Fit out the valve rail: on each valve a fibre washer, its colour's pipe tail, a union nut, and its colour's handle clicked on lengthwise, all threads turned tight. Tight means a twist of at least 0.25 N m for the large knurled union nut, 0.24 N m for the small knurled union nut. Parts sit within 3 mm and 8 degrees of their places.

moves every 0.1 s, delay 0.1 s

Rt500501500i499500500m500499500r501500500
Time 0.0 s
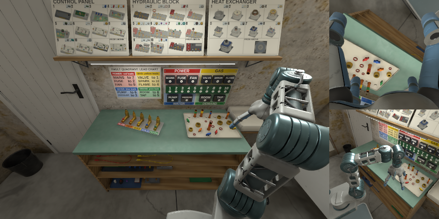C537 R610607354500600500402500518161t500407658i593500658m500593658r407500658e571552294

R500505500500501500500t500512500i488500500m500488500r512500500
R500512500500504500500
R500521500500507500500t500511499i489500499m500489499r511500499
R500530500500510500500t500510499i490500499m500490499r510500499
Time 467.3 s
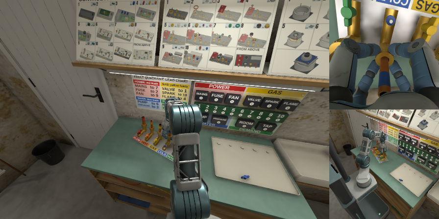C537 R510662387500600500466500594028t500477656i524500657m500524657r477500657e517564323

R501499500500534500500t500515492i475500486m500476487r524500487
R501499500500513500500i473500485r525500486
Rt500513494i477500488m500479489r521500489
Rt500511495i479500489m500481490r519500490
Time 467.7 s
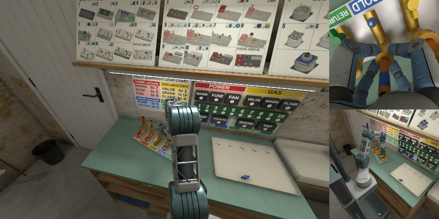C537 R510662387500600500516500599028t500478656i524500657m500524656r477500657e517565323

R501499500500500500500t500510495i482500491m500484492r516500492
R501499500500504500500t500503499i494500498m500494498r506500498
R501499500500506500500t500499500i501500500m500501500r499500500
R501499500500501500500t500497500i503500500m500503500r497500500
R501499500500492500500t500496500i504500500m500504500r496500500
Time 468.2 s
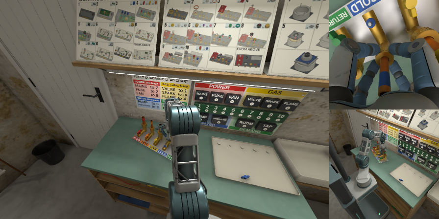C537 R510662387500600500521500598030t500476657i525500658m500525657r476500657e517565323

R500500500500472500500
R500500500500454500500m500501500
R499500500500445500500r498500500
R500500500500447500500t500503501i495500500m500496501r504500501e501500501
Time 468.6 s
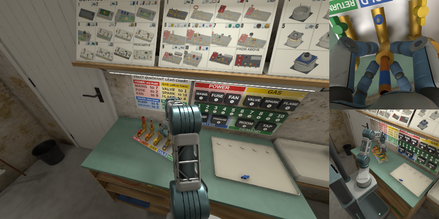C537 R510662387500600500484500599037t500472657i529500658m500529657r473500657e518564323

R500500500500462500500
R499500499500481500500t500504500i495500500m500496500
R500500500500497499500t500501499i498500499m500499499r501500499
R501500500500509499500t500506497i490500495m500490495r510500495
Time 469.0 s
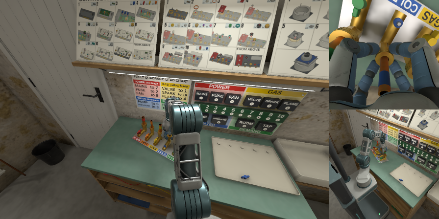C537 R510662387500600500434500575032t500475658i525500658m500526658r475500658e518564323

R500500500500528500500t500512494i479500489m500479490r521500489
R501500500500546500500t500515493i475500487m500475487r525500487
R500499500500555500500t500516492i473500485m500473485r527500485
R500499500500554500500t500513494i478500489m500478489r522500489
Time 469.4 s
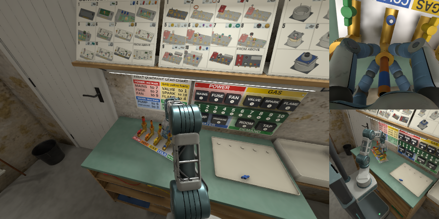C537 R510662387500600500456500590028t500477656i524500657m500524657r477500657e517565323

R501499500500538500500t500504498i492500497m500493497r507500497
R501499500500519500500t500499500i501500500m500501500r499500500
R501499500500504500500t500496500i504500500m500504500r497500500
R501499500500492500500t500496500i504500500m500504500r496500500
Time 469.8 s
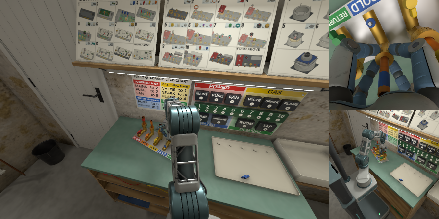C537 R510662387500600500521500598029t500477656i525500657m500525657r477500657e516565323

R500500500500471500500
R500500500500453500500t500499500
R500500500500445500500t500498501i502500500m500501500r497500500
R500500500500447500500t500502501i496500500m500497500r504500500e502499500
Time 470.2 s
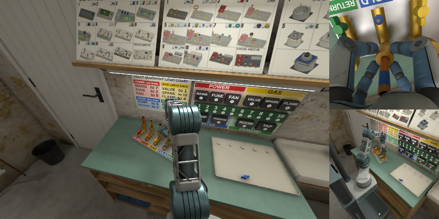C537 R510662387500600500494500600036t500473656i528500657m500528657r473500657e517564323

R499500500500462501500
R499500499500481500500t500504500r504500500
R501500500500497500500t500504500i496500500m500497500r499500500
R500500500500509500500t500501500i497500499r503500499
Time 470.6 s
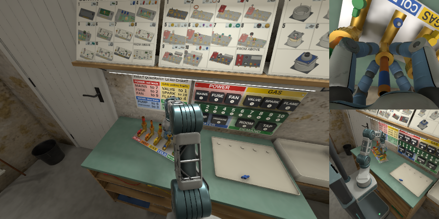C537 R510662387500600500434500575033t500475657i526500657m500526657r475500657e518564323

R500500500500528500500t500509495i483500492m500484493r517500492
R500500500500546500500t500518490i470500483m500471484r531500483
R501500500500555500500t500523487i464500477m500465478r536500478
R501499500500554500500t500516492i472500485m500473485r527500485
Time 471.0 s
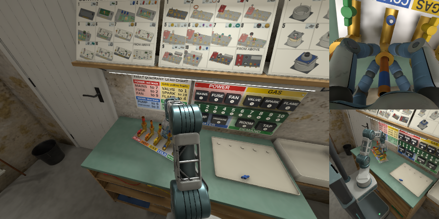C537 R510662387500600500466500594028t500477656i524500657m500524657r477500657e517564323

R501499500500538500500t500505498i491500496m500491496r509500496
R501499500500520500500t500498500i502500500m500502500r498500500
R501499500500504500500t500496500i504500500m500504500r496500500
R500499501500494500500t500496500i504500500m500504500r496500500
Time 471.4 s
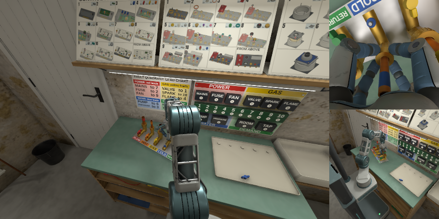C537 R510662387500600500520500598030t500477656i525500657m500525657r476500657e516565323

R500500500500482500500r497500500
R500500500500472500500r497500500
R500500500500467500500t500498501i501500500r497500500
R500500500500468500500t500502501i496500500m500497500r503500500e500500500
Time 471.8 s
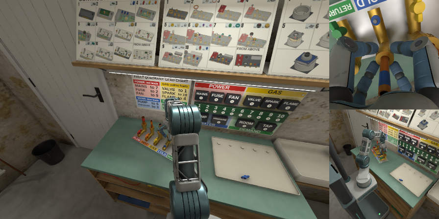C537 R510662387500600500497500600037t500473656i529500657m500529657r473500657e517564323

R500500499500476500500t500502501m500497501r503500501
R499500499500487500500t500504501m500497501
R500500500500498500500t500504500i495500500m500496500r504500500
R501500500500507500500t500504500m500495500r504500500
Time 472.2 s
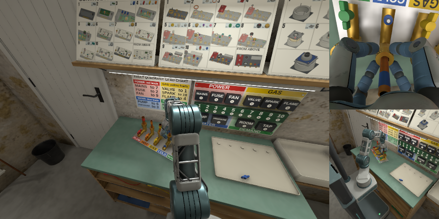C537 R510662387500600500463500593034t500474657i526500657m500527658r474500657e517564323

R500500500500519500500t500504498i493500497m500493497r507500497
R500500500500529500500t500511494i481500491m500481491r518500491
R501500501500533500500t500517491i472500484m500472484r527500485
R501500500500531500500t500517491i472500484m500472484r527500485
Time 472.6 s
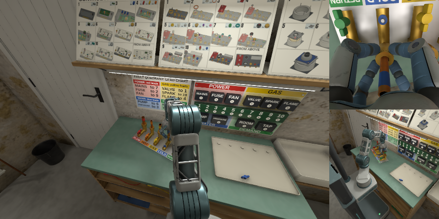C537 R510662387500600500486500599029t500477657i524500657m500525657r477500657e517564323

R501499500500520500500t500519490i468500481m500469482r530500482
Rt500520489i467500480m500468481r531500481
Rt500521489i466500479m500467480r532500480
hold
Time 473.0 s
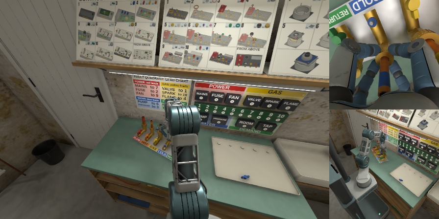C537 R510662387500600500515500599027t500478656i523500657m500523657r478500656e516565323

R501499500500502500500t500516492i474500485m500474486r525500486
Rt500505498i491500496m500491496r509500496
Rt500499500i501500500m500501500r499500500
Rt500497500i503500500m500503500r497500500
Rt500495500i504500500m500505500r495500500
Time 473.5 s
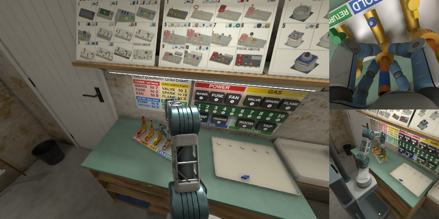C537 R510662387500600500515500599029t500477657i525500657m500525657r477500657e517565323

Rt500494500i505500500m500506500r493500500
Rt500495501i505500500m500504501
Ri503500500r496500501
Ri501500500m500501500
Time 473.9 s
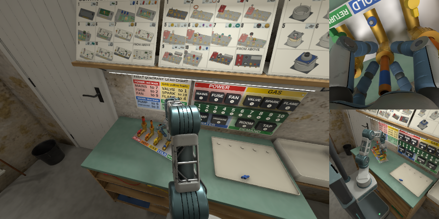C537 R510662387500600500516500599041t500471657i530500657m500530657r471500657e516565323

hold
hold
R500493500
R500483500
R500469500
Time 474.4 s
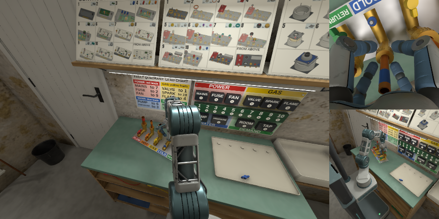C537 R510660387500600500516500599043t500470657i531500657m500531657r469500658e517565322

R500459499
R502453494
R505455486500502500500
R512469471499504500500
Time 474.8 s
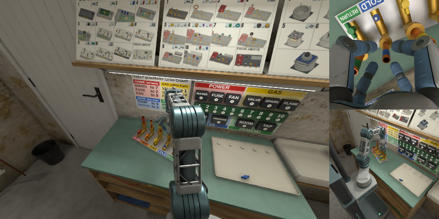C537 R511642386500600501516499599043t500470657i531500657m500531657r469500658e518561317

R518486459499505500500t500505500i495500500m500496500r505500500e501486460
R525499455499506500500
R532505458499507500500t500505500i495500500m500496500r505500500
R540507465499507500500t500501500i499500500r501500500
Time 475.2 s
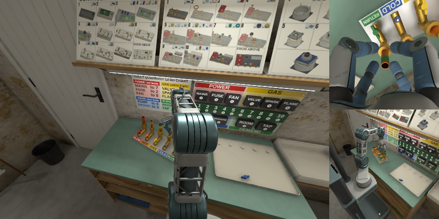C537 R518637372500600501523499597037t500473657i528500657m500529657r472500658e519555301

R546508471499508500500t500505498i492500497m500493497r508500497
R548508476499508499500t500501500i498500500m500497500r502500500
R550508479499507499500t500504499i493500498m500494498r507500498
R550507480499507500500t500507497i489500495m500489496r512500495
